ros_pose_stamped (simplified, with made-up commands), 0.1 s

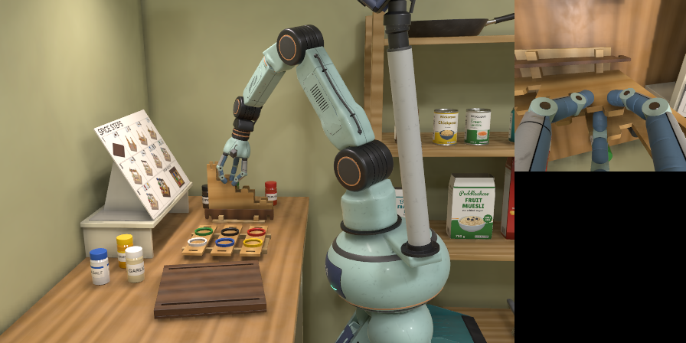R 300 -419 988, 25 -6 -97, 69 -69 22, 19, tips 0 -17 147, 15 9 146, -15 8 147. Base. Camera 428 1373 1445, -12 -97 -23, -99 13 -3
pose: {position: {x: 0.3005, y: -0.4189, z: 0.9878}, orientation: {x: 0.914, y: 0.385, z: 0.105, w: 0.077}}
gripper: {position: 0.0192}
thumb: {thumb_x: 0.0000, thumb_y: -0.0173, thumb_z: 0.1468}
index: {index_x: 0.0154, index_y: 0.0092, index_z: 0.1464}
middle: {middle_x: -0.0154, middle_y: 0.0085, middle_z: 0.1466}
base: {forward: 0.0000, left: 0.0000, turn_left: 0.000}

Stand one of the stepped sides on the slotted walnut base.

pose: {position: {x: 0.3006, y: -0.4190, z: 0.9788}, orientation: {x: 0.914, y: 0.385, z: 0.105, w: 0.078}}
gripper: {position: 0.0101}
thumb: {thumb_x: 0.0000, thumb_y: -0.0121, thumb_z: 0.1468}
index: {index_x: 0.0114, index_y: 0.0067, index_z: 0.1464}
middle: {middle_x: -0.0108, middle_y: 0.0061, middle_z: 0.1466}
base: {forward: -0.0002, left: 0.0001, turn_left: 0.000}
